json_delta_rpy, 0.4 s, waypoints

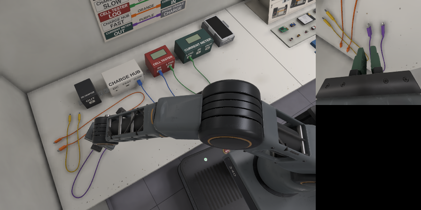R 561 -319 96, 28 -26 -92, -68 62 -39, 13. Base. Camera 436 -60 793, -15 -40 -90, -93 37 -1

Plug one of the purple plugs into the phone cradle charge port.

{"arm": {"position": {"x": -18.7, "y": 9.5, "z": -74.9}, "rotation": {"roll": 0.0, "pitch": 0.0, "yaw": 0.5}}}
